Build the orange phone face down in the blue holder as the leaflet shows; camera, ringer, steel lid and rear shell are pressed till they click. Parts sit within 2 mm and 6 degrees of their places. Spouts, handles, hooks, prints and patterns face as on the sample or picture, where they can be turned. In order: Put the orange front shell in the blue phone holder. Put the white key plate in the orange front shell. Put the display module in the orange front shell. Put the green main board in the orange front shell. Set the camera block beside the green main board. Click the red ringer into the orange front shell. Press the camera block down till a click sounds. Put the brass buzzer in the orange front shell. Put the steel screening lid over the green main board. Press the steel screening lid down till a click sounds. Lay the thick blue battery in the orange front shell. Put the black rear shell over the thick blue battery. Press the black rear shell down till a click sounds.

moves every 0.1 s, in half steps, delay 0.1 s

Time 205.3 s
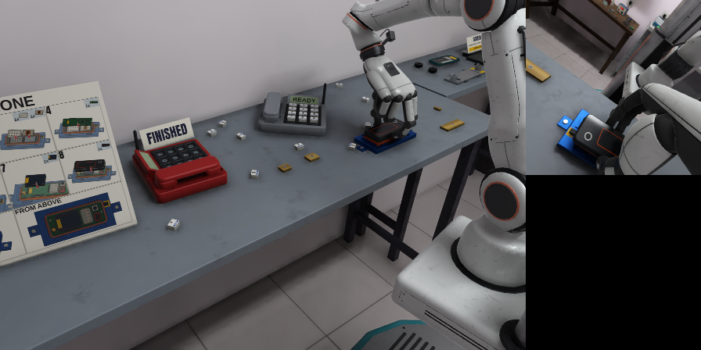C535 R590646523501600500559500419052t521529677i534602678m508602676r486560581l469559573e606546457

R502530498
R502534498
R500538500
R500538500
Rt503531493
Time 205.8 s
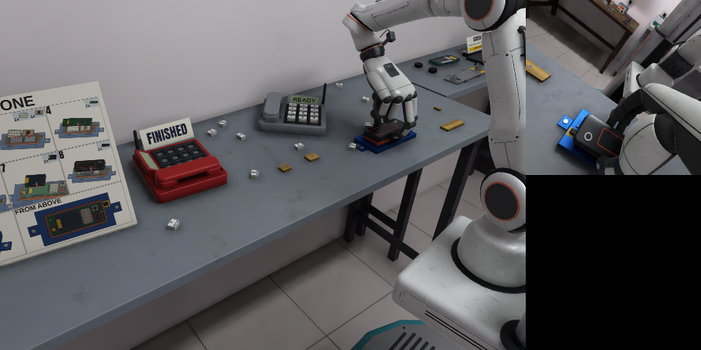C535 R590646523501600501559500419051t521529677i534601677m509601675r485561580l469559572e606546458

R502530500t501515497i499493499m500494499
R502516500t500499500i500500501m500499500
R500504500i500501500m500501500
R500494500t500499500i500502500m500502500
R500490500t500499500i500502499m500502500
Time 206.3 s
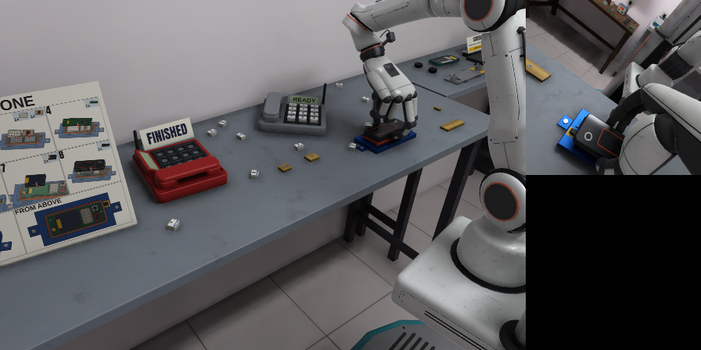C535 R590646523500600500559500419056t521526677i534603677m509603675r485561580l469559572e606546457

Rt500498500i500503500m500503500
Rt500496500i500505500m500505501r500500504l500499502
R502498498t500497500i500505501m500505502r500499506l501497507
Rr501495507l501498505
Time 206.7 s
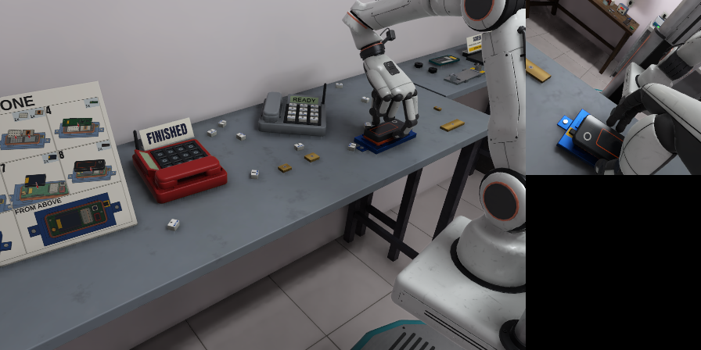C535 R590645523500600500559500419063t521523676i534607677m509607676r485561582l468558574e606546457

Rt501500500r500497507l502497505
Ri500501500r500501505l501498504
R500500498r500501505l501498504
Rr500500503l501500503
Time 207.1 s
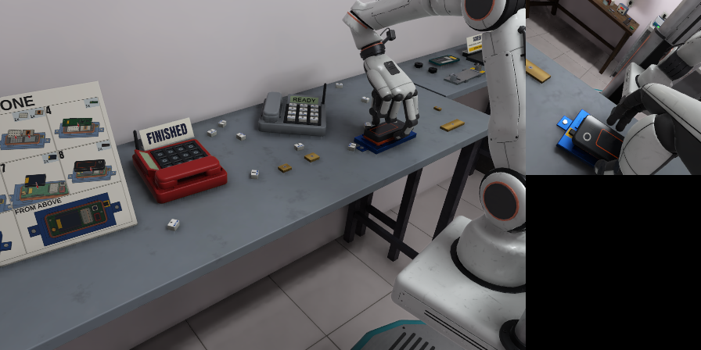C535 R590645523500600500559500419066t521522676i534610678m509610677r486558591l470554582e606546457

hold
Rr500499501l500501501
Rl500501501
Rt500504500i500497500m500498500l500501501
R502500498t500509500i500491500m500492500
R500502498t500512500i500488500m500489501
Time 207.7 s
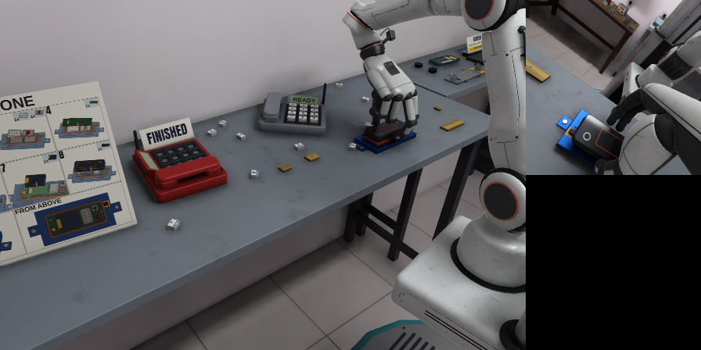C535 R590645522500600500559500419059t522526677i534606678m509606677r486557593l470556584e606546457

Rt500502500i500499500m500500501
R500500500t500505499i499500499m500501499r500500498l501500498
Rt500509498i499499499m500499498r500500496l501501496
Ri499497500m500497499r500500496
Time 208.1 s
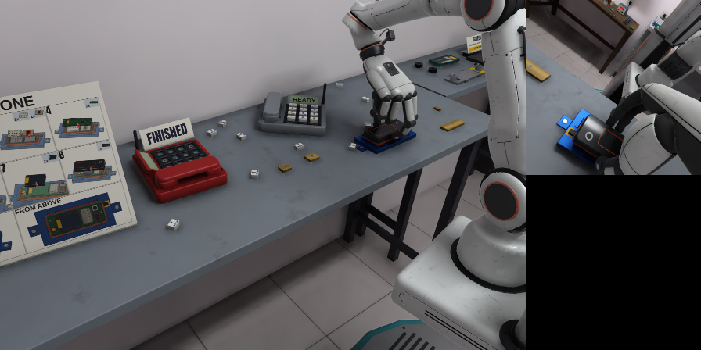C535 R590645523500600500559500419055t522529677i534605678m509605678r486557592l470556583e606546457

Rt500508499i500494500m500495499r500500496l501501496
Rr500500496l501501497
R502500498t501512498i500492499m500493499r500501496l500501497
R502506498t502523495i499488497m499489497r500501496l500501497
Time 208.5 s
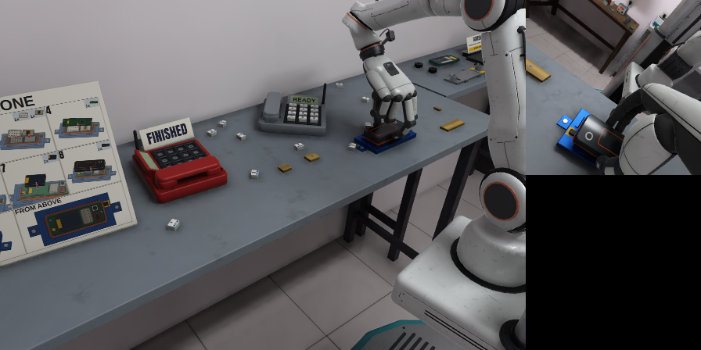C535 R590645523500600500559500419054t522529676i534604678m509604677r486557587l470557578e606546457

R502514500t502530493i498485497m499486496r500501496l500501497
R502518500t502531492r500501496l500501497
R500522498i498485497m500486496l500501497
R500526498t503531492r499502498
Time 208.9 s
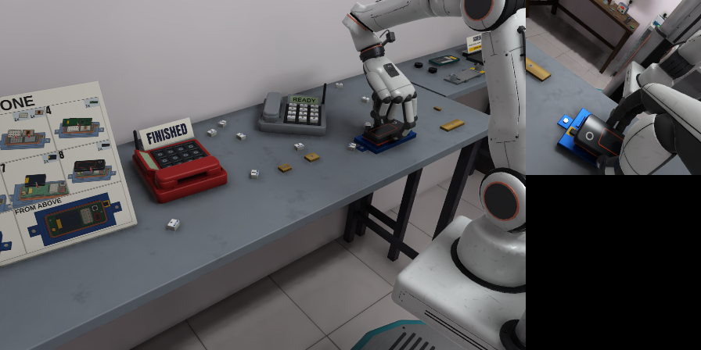C535 R590646523500600501559501419051t521530676i533603678m509603677r486558582l469559574e606546458

R500532498r499502498
R500534500
R500536500
R500538500
R500534498t502522496i499490499m500490499r500501499
R500522498t500506499i500497500m500497500r500500499
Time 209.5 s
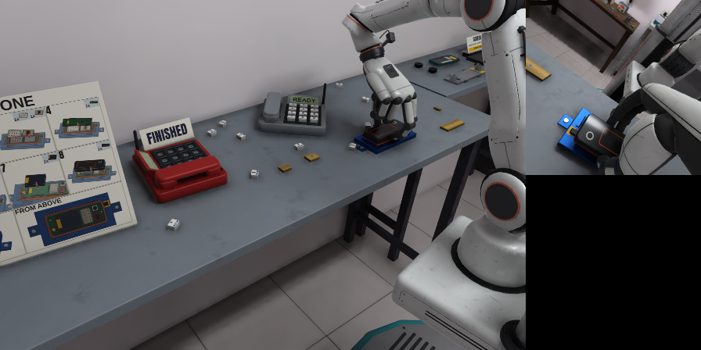C535 R590647523500600501559501419051t521530676i533603677m509603676r486560580l469559573e606546458

R500508500t500499500i500501500m500501500r500499500
R502498500t500499500i500501500m500501500r500499500
R502490500t500499500i500502500m500502500
Rt500499500i500502500m500502500r500501500
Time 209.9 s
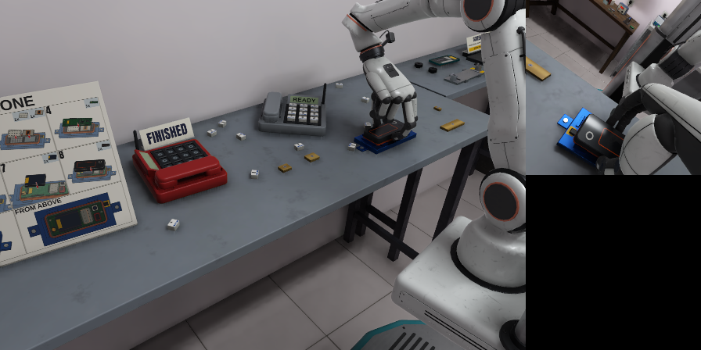C535 R590646523500600500559500419056t521528676i534605677m509605676r486559580l469559573e606546457

R500494498t500495500i500505500m500505500r500500502l500499502
Rm500505501r500499505l500498505
Rt500496501m500503502l500498504
R502496500r500498509l501498507
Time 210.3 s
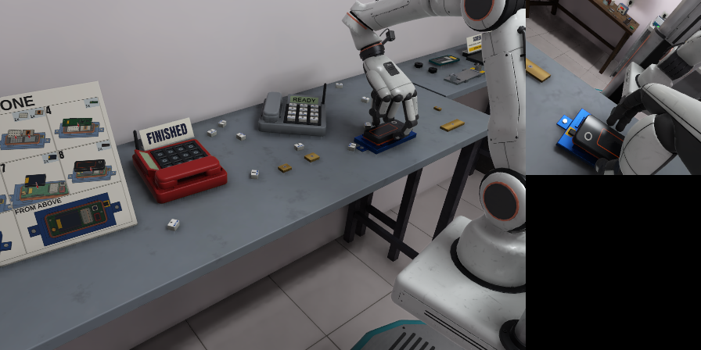C535 R590645523500600500559500419065t521523676i534609677m509610677r486559584l469557576e606546457

R502486500i500501501l501499506
R502470498r500499506l501499506
R503450493r500500503
R506434485
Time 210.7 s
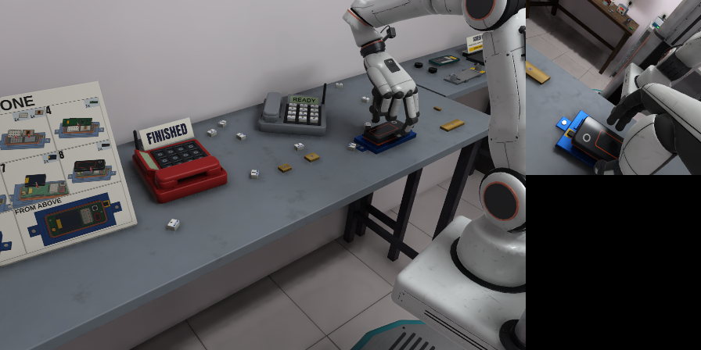C535 R590641522500600500559500419067t521522677i534611678m509610678r486557592l470556583e607544455

R513430469m500501500
R517436458
R516448461498500498500
R511464470
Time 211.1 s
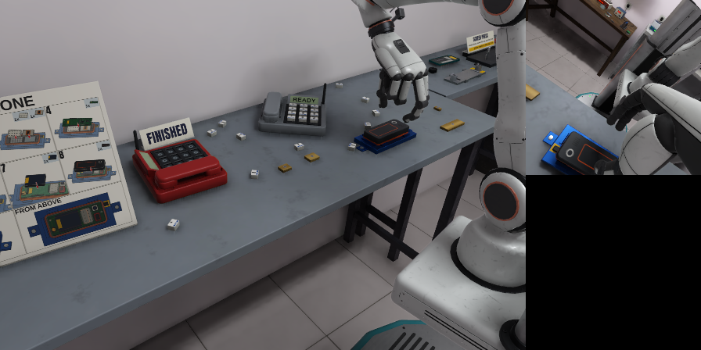C535 R592626516499600501559501420068t521522677i534611678m509611678r486557593l470555584e611540446

R506484485
Rr500500501
hold
hold
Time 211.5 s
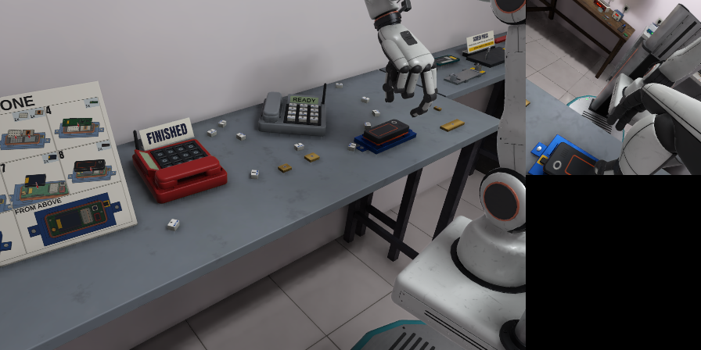C535 R593623513500600500559500420068t521522677i534611678m509611678r486557594l470555584e612539444

hold
hold
hold
hold
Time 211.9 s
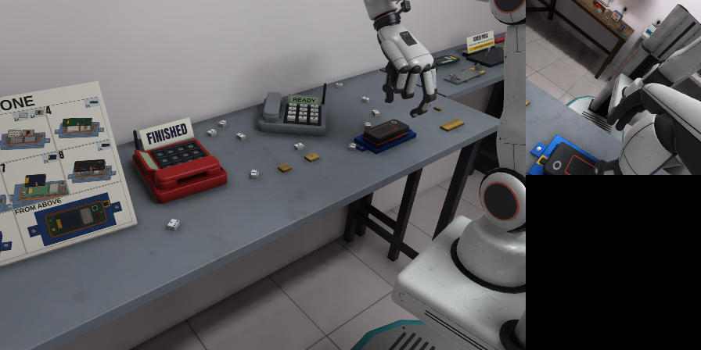C535 R593623513500600500559500419068t521522677i534611678m509611678r486557594l470555584e612539445

hold
hold
hold
hold
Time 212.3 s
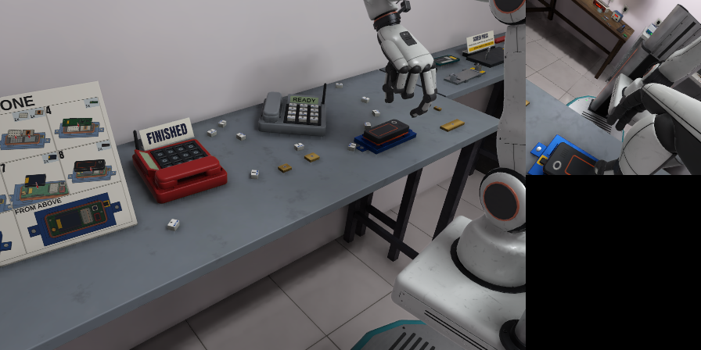C535 R593623513500600500559500419068t521522677i534611678m509611678r486557594l470555584e612539445

done
